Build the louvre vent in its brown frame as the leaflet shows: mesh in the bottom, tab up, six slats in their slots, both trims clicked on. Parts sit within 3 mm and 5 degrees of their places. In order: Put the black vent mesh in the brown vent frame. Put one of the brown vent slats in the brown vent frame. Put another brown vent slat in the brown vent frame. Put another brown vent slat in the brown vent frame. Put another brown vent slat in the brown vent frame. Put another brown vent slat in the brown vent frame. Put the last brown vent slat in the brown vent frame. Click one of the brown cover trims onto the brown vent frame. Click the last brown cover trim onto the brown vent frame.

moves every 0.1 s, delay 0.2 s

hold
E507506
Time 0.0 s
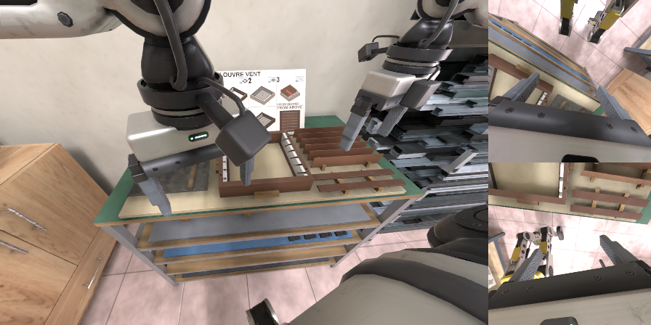C542 R562547322500600500590500543110e616507277 L486549289500600500410500457110e418496267 E474542

E523518
E535528
E533526
hold
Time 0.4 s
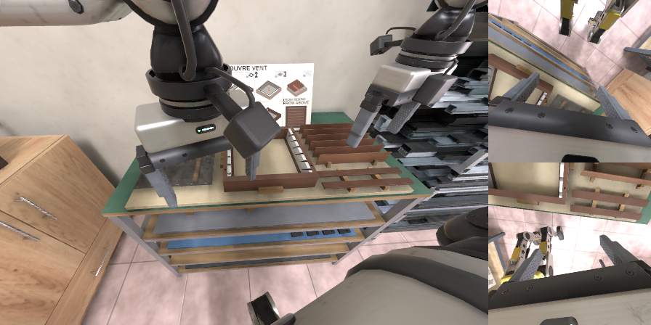C544 R567546319500600500592500539110e619506271 L490548290500600500408500461110e420495272 E477544

hold
hold
hold
hold
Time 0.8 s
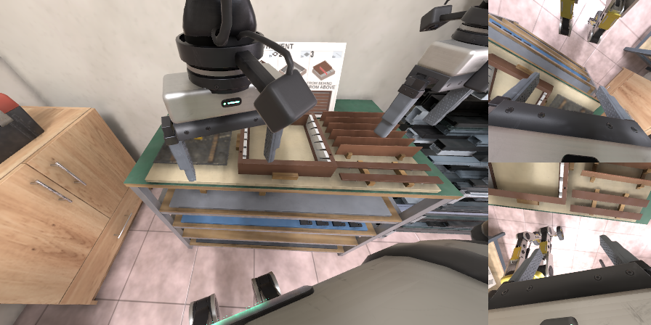C548 R575545314500600500595500530110e622504261 L495547292500600500405500470110e424494280 E483549

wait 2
B500500498
B500500492
B500500485
B500500477
B500500470
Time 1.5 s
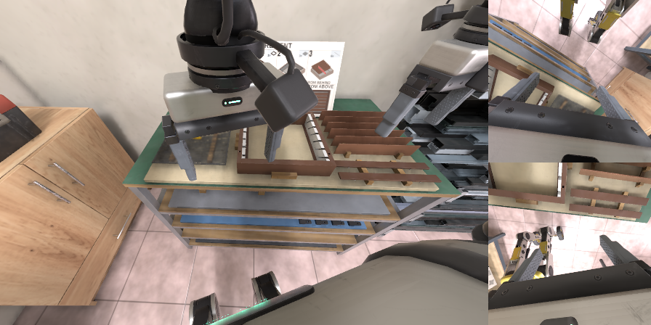C548 R575545313500600500596500530110e622504262 L495547292500600500405500470110e424494280 E483549

B500500462
R501500499 B500500456
L501500500 B500500450
B500500444
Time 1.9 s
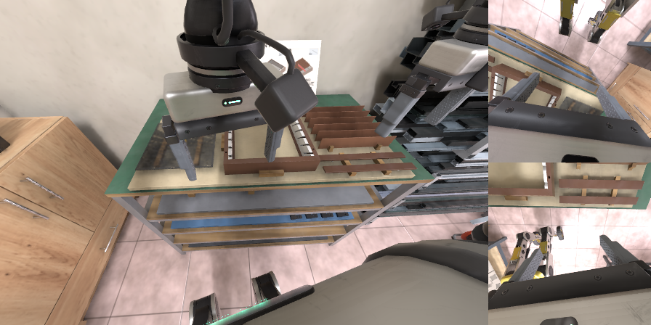C548 R575545313500600500596500530110e621504263 L495547292500600500405500470110e423494279 E483549

B500500438
B500500434
B500500430
B500500426
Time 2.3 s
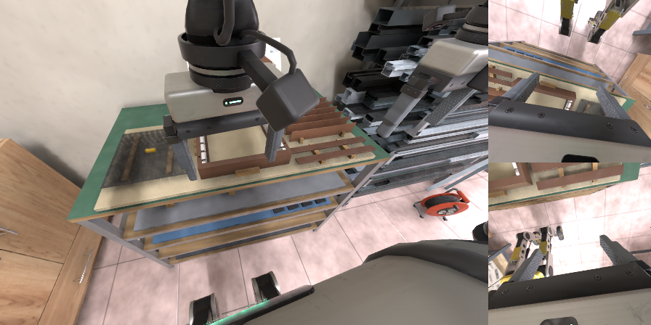C548 R575545313500600500596500530110e621504263 L495547292500600500405500470110e423494278 E483549

B500500423
B500500421
B500500420
B500500419
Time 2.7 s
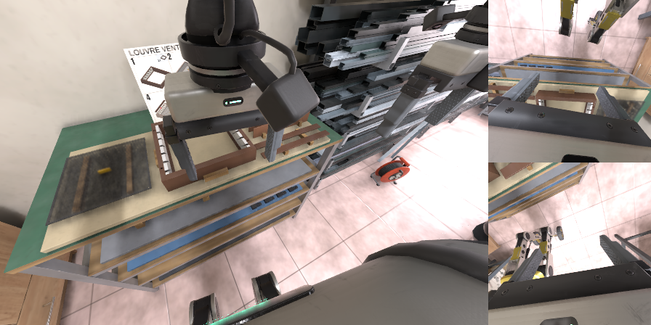C548 R575545313500600500596500530110e621504264 L495547292500600500405500470110e422494278 E483549

B500500419
B500500420
B500500421
B500500423
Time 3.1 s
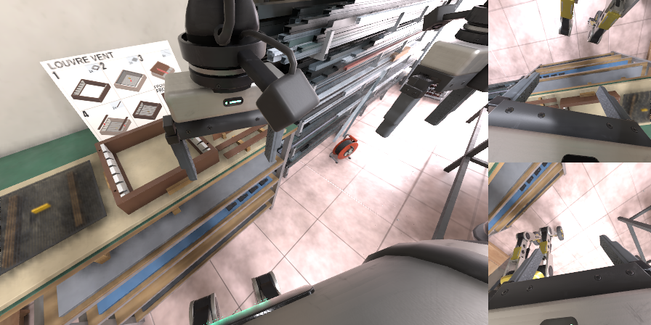C548 R575545313500600500596500530110e621504264 L495547292500600500405500470110e422494278 E483549

B500500426
B500500430
B500500434
B500500439
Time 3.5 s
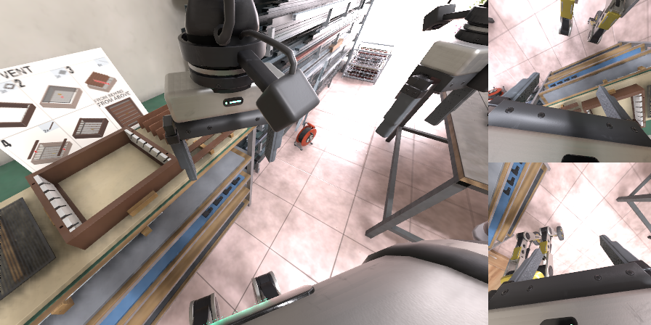C548 R575545313500600500596500530110e621504264 L495547292500600500405500470110e423494278 E483549

B500500444
B500500449
B500500456
B500500463
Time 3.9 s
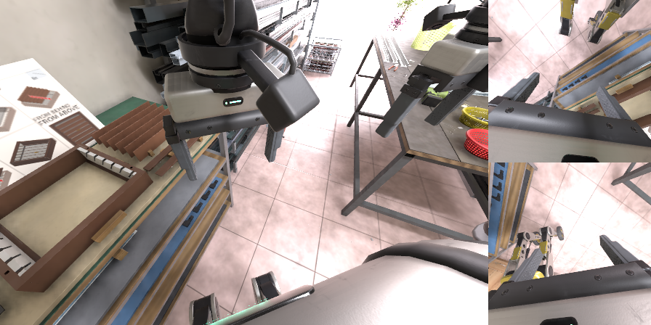C548 R575545313500600500596500530110e621504263 L495547292500600500405500470110e423494279 E483549

B500500469
B500500476
B500500484
R499500501 L499500500 B500500492
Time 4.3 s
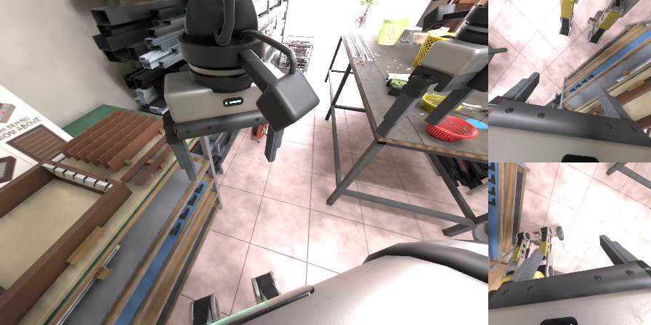C548 R575545313500600500596500530110e622504261 L495547292500600500405500470110e424494280 E483549

B504500498
B515500501
B529500500
B543500500
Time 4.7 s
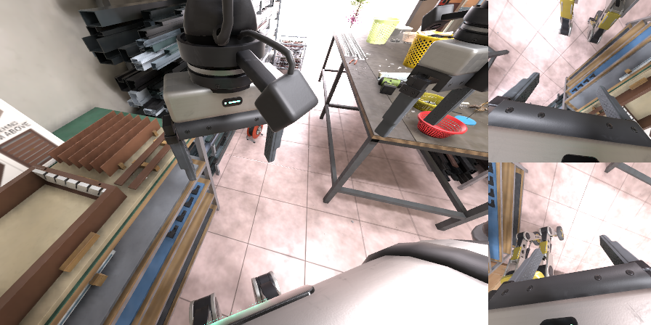C548 R575545314500600500595500530110e622504261 L495547292500600500405500470110e424494280 E483549

B552500500
B555500500
B553500499
B546500500
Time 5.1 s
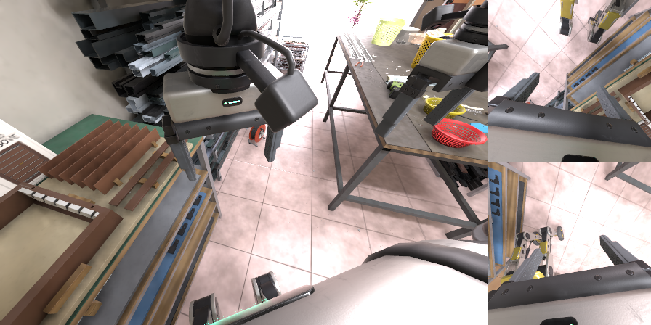C548 R575545313500600500596500530110e623504258 L495547292500600500405500470110e425494277 E483549

B534500500
B519500500
B506500501
B499500506
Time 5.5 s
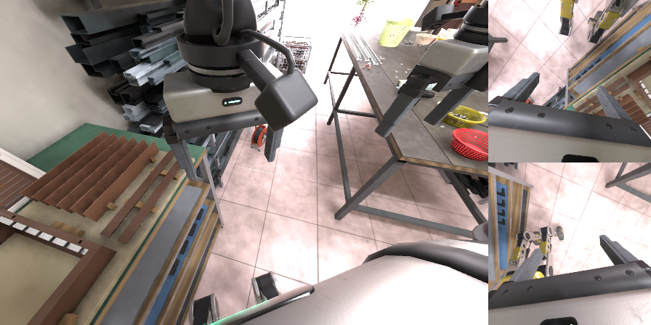C549 R575545313500600500596500530110e623504259 L495547292500600500405500470110e424494279 E483549

B498500513
B499500521
B501500529
B501500537
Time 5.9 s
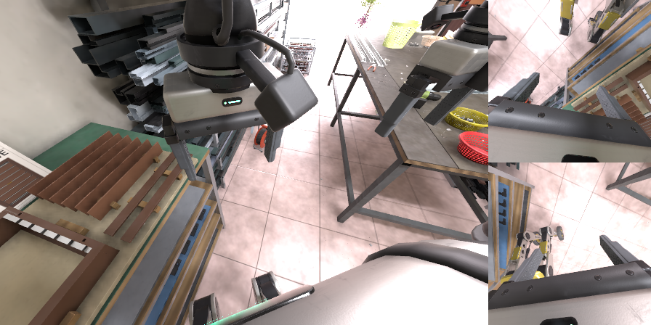C548 R575545314500600500596500530110e622504260 L495547292500600500405500470110e424494281 E483549

R499500501 L499500500 B501500544
B500500550
B500500555
B500500561
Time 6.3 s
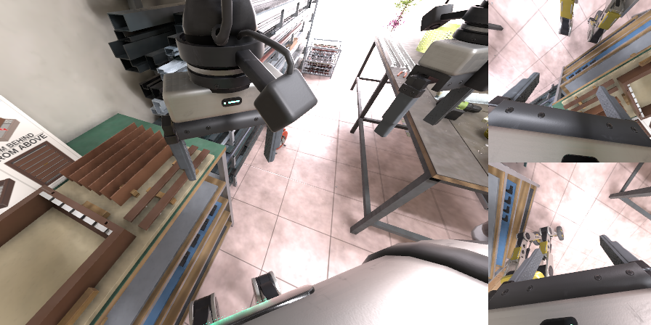C548 R575545314500600500595500530110e623504259 L495547292500600500405500470110e425494282 E483549

B500500566
R499500500 B500500570
B500500574
B500500577
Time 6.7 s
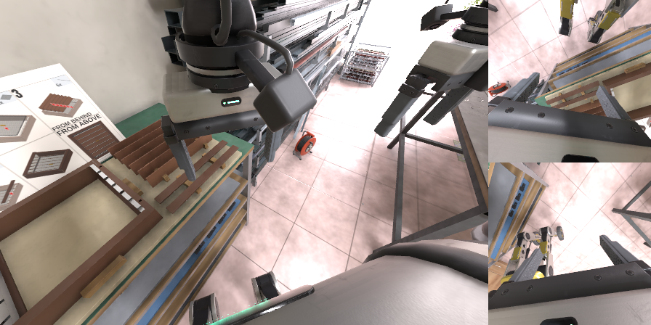C548 R575545314500600500596500530110e623504258 L495547292500600500405500470110e425494282 E483549

B500500579
B500500580
B500500581
B500500580
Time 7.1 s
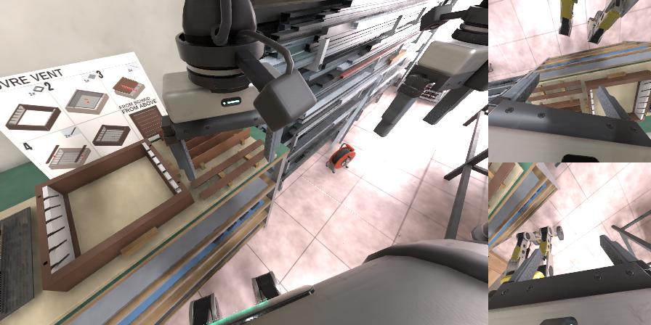C548 R574545314500600500596500530110e623504258 L495547292500600500405500470110e426494283 E483549

B500500579
B500500578
B500500576
B500500572
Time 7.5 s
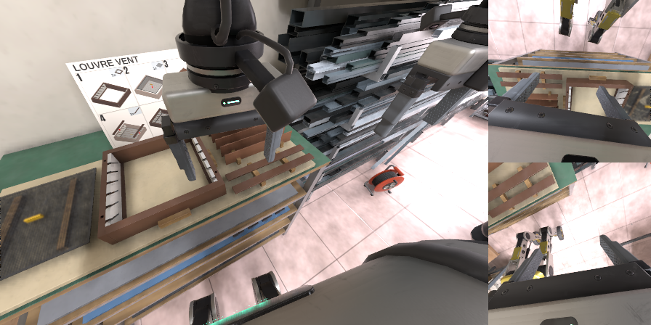C548 R574545314500600500596500530110e623504258 L495547292500600500405500470110e425494283 E483549

B500500568
B500500563
B500500558
B500500552
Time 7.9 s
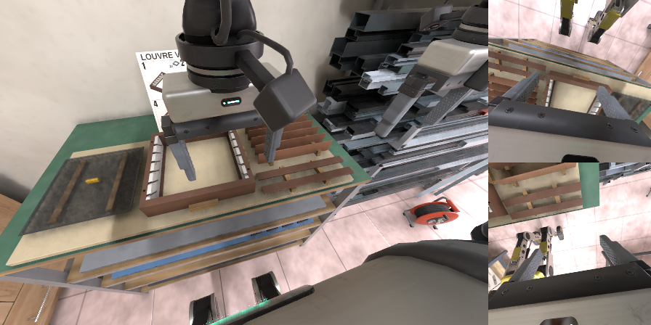C548 R574545314500600500596500530110e623504258 L495547292500600500405500470110e425494282 E483549

B500500546
R501500500 B500500539
B500500532
B500500525
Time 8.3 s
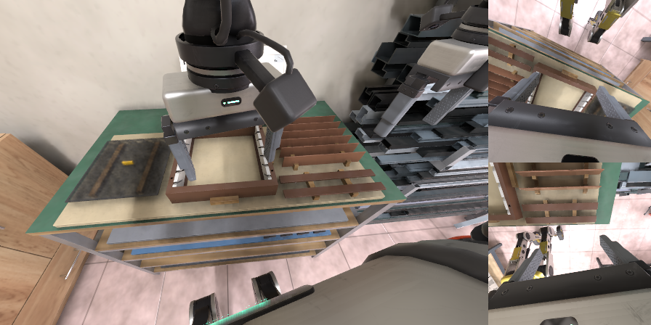C548 R575545314500600500596500530110e623504260 L495547292500600500405500470110e425494281 E483549

B500500518
R501500499 L501500500 B500500509
hold
hold
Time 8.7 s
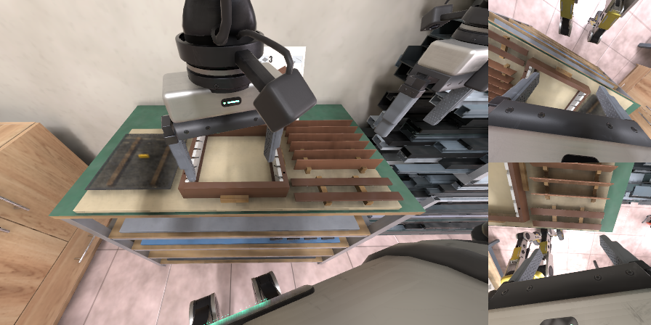C548 R575545314500600500596500530110e622504261 L495547292500600500405500470110e424494280 E483549

hold
hold
L494502504500497500460
L486505509500494500460
L476510517500489500460
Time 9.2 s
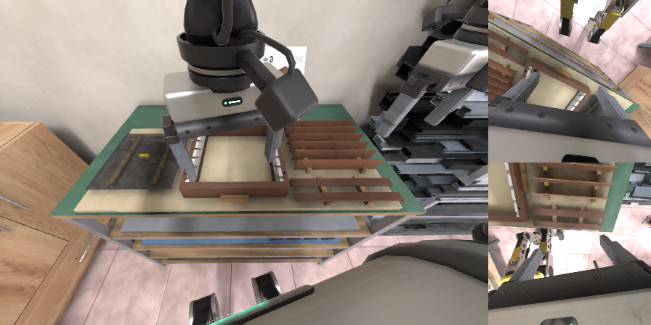C548 R575545313500600500596500530110e622504261 L495547292500600500405500470110e424494280 E483549

L468513523500485500462
L463514526500483500500
L461514526500483500500
L460515527500483500500
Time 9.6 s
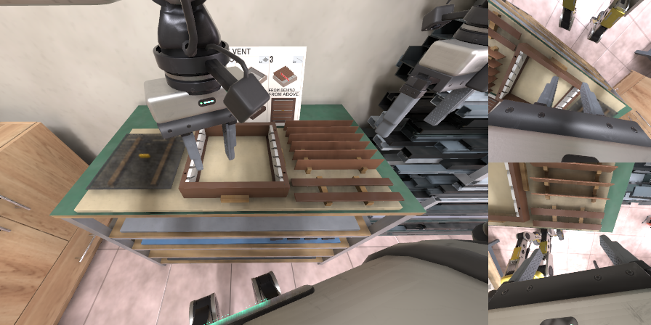C548 R575545313500600500596500530110e622504261 L485551299500600500410500455032e416497279 E483549

L461515528500482500500
L461515527500482500500e483508491
L461515527500482501500
L461515527500482501500
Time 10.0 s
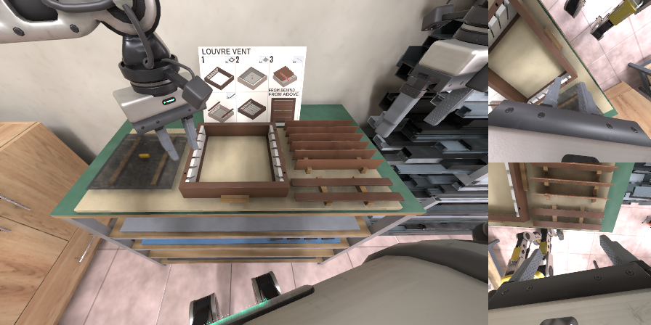C548 R575545313500600500596500530110e622504261 L468557311501600500426500433032e405503275 E483549

L461515527500482500500
L460515527501482500500
L460515527501482501500
L461515528500483501500
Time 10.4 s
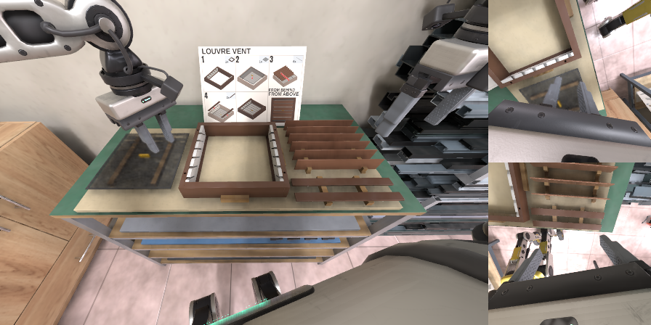C548 R575545313500600500596500530110e622504261 L450564323501600499447500415032e399507272 E483549

L462515528500483500500
L462515527501482500500
L461516526501482500500
L464523525500484501500
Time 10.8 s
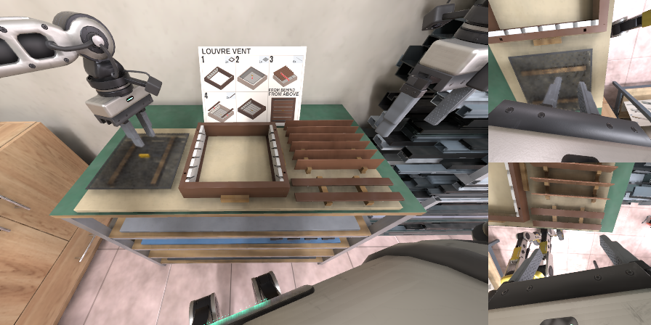C548 R575545313500600500596500530110e622504261 L432571335500600499473499404032e398512272 E483549

L470530522500487501500
L482533514501491500500
L492531506501496500500
L498520503
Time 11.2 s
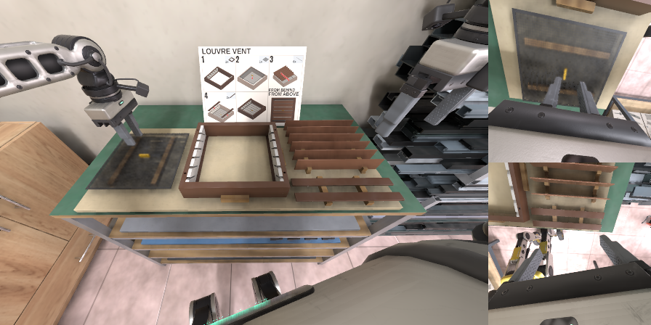C548 R575545313500600500596500530110e622504261 L417581346500600499497499400032e401519276 E483549

L500508501
hold
hold
hold
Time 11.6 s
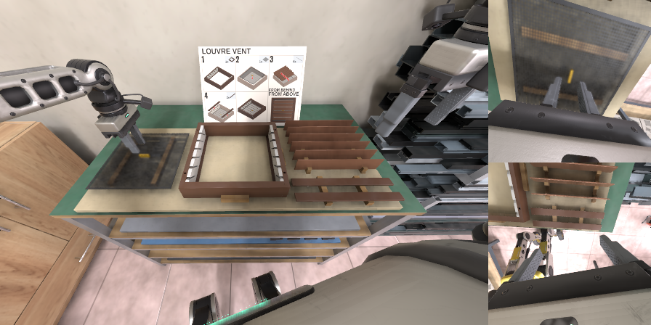C548 R575545313500600500596500530110e622504261 L414590347500600500501500400032e401524277 E483549

L501505500e501500501
L500511500e502503503
L500516501e502506501
L500519501
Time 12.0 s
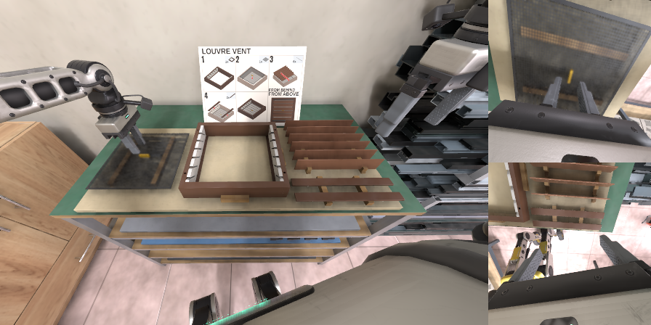C548 R575545313500600500596500530110e622504261 L414591347500600500501500400032e401524277 E483549

L500517500
L500513500
L500506500
hold
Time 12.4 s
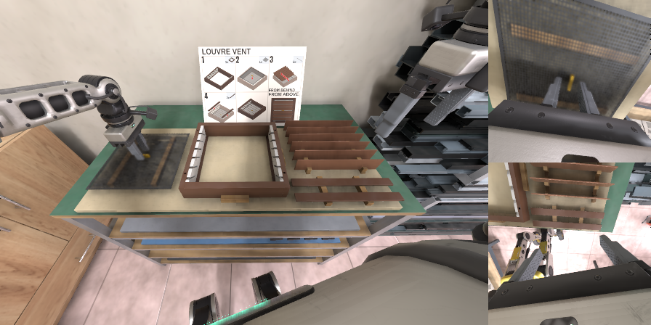C548 R575545313500600500596500530110e622504261 L414599347500600500501500400032e402528278 E483549

L500500500
L500500500500500500468
hold
hold
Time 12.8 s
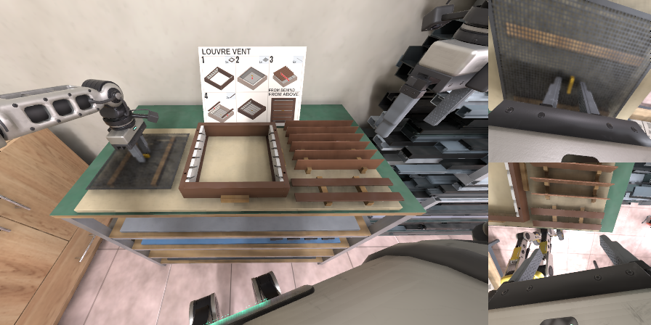C548 R575545313500600500596500530110e622504261 L414600347500600500501500400032e403529278 E483549

hold
L500499500
L500492500
L501483500
L505470500
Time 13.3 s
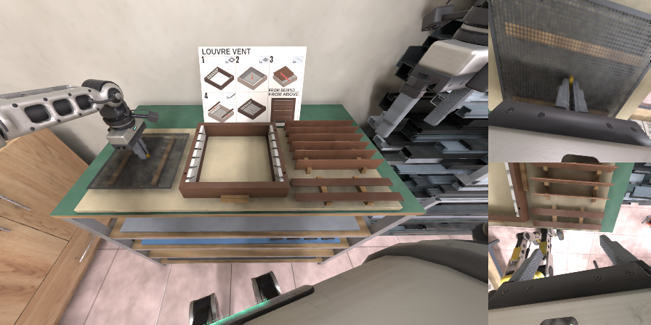C548 R575545313500600500596500530110e622504261 L414600347500600500501500400005e403529278 E483549

L511462500
L528473500
L544491500
L551499501
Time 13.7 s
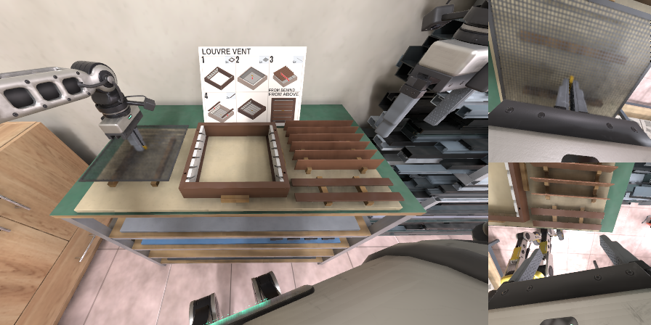C548 R575545313500600500596500530110e622504261 L417589347500600500501500400005e402523278 E483549

L552499501
L552499500
L551500500
L551500500
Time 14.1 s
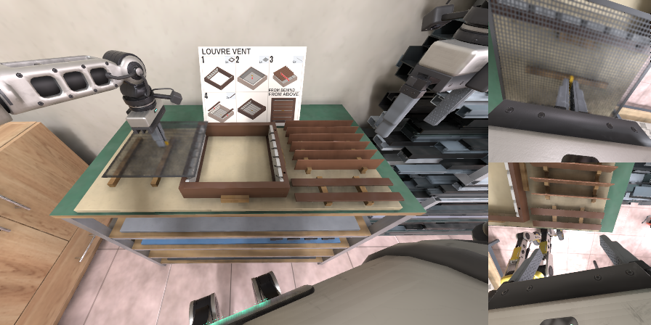C548 R575545313500600500596500530110e622504261 L438586348500600500501500400005e410521282 E483549

L551500501
L551500501e535498511
L552500500
L551499500
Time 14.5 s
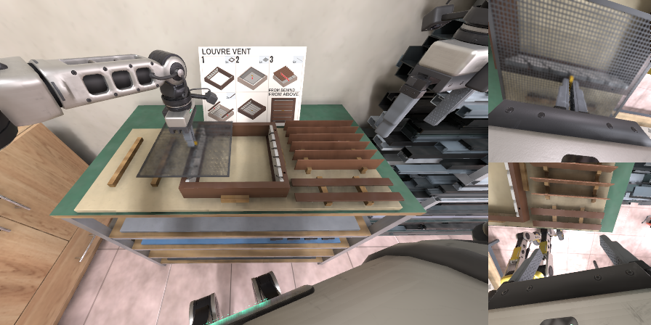C548 R575545313500600500596500530110e622504261 L461586348500600500501500400005e422521288 E483549

L550500500
L542504500
L532507500501500500500
L517506501
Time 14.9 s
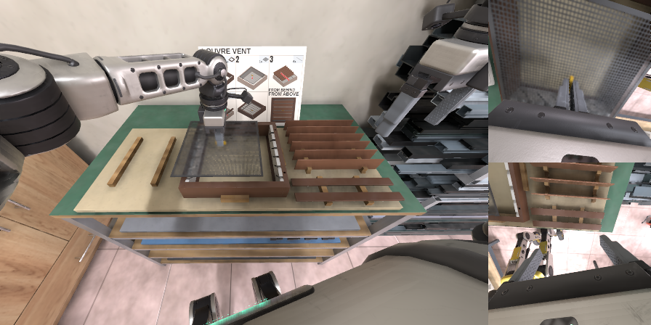C548 R575545313500600500596500530110e622504261 L484586348500600499501499400005e440522292 E483549

L505504501
L500502500
hold
hold
